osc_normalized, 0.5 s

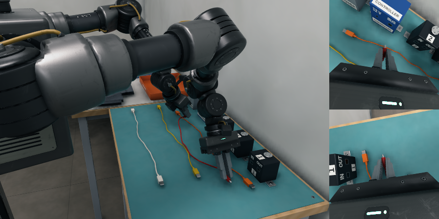R 534 -213 34, -6 -51 -86, -99 11 0, 11. L 618 132 66, 57 7 -82, 12 -99 -1, 10. Base. Camera 96 -634 522, 43 79 -43, 88 -48 0

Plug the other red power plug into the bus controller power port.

[0.104, 0.350, 0.179, 0.003, 0.001, 0.542, 1.00, 0.067, 0.223, 0.096, -0.011, 0.002, -0.102, 0.99, 0.000, 0.000, 0.000]
